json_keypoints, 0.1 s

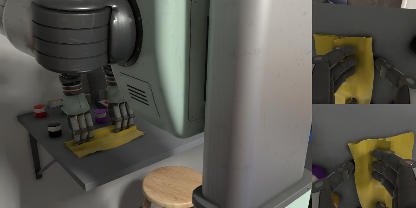R 489 -75 19, -5 0 -100, -100 2 5, 33, tips 0 -28 145, 23 23 146, 0 22 146, -23 21 147. L 486 73 19, -5 0 -100, 100 -1 -5, 33, tips 0 30 145, 23 -24 146, 0 -21 146, -23 -22 146. Base. Camera -401 439 479, 75 -57 -35, -61 -79 -1
{"right": {"points": [494.8, -75.4, 139.3, 515.5, -75.5, 18.2, 462.9, -74.5, 20.7], "thumb": [0.0, -28.4, 145.4], "index": [23.0, 22.8, 146.3], "middle": [0.0, 21.9, 146.3], "ring": [-23.0, 20.9, 146.6]}, "left": {"points": [492.2, 73.8, 139.1, 512.8, 73.0, 18.0, 460.0, 73.4, 20.6], "thumb": [0.0, 29.8, 145.1], "index": [23.0, -24.3, 146.3], "middle": [0.0, -20.9, 146.4], "ring": [-23.0, -22.5, 146.1]}, "base": [0.0, 0.0, 0.000]}

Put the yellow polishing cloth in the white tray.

{"right": {"points": [494.4, -75.7, 136.8, 504.7, -75.7, 16.0, 471.0, -75.0, 17.9], "thumb": [0.0, -22.4, 144.4], "index": [23.0, 18.8, 146.2], "middle": [0.0, 17.9, 146.3], "ring": [-23.0, 15.9, 146.6]}, "left": {"points": [491.6, 73.6, 136.3, 502.1, 72.8, 15.5, 467.5, 73.2, 17.5], "thumb": [0.0, 23.8, 144.1], "index": [23.0, -20.3, 146.3], "middle": [0.0, -15.9, 146.4], "ring": [-23.0, -18.5, 146.1]}, "base": [0.0, -0.1, 0.000]}
